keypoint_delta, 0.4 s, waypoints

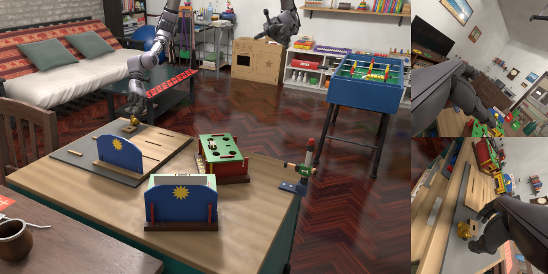R -312 582 1362, -38 89 -27, 58 0 -81, 54, tips 15 13 124, 24 81 125, 5 81 125, -11 40 66, -27 38 59. L 252 230 1298, -63 18 -75, -72 21 66, 96, tips 15 12 123, 26 -105 124, 5 -106 125, -16 -106 122, -40 -102 103. Base. Camera 1443, 1 46 89, 100 -2 0

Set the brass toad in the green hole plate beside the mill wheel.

R500545500503500497496500504t500500500i500500500m500500500r500500500l500500500 Lt500500500 B500500500
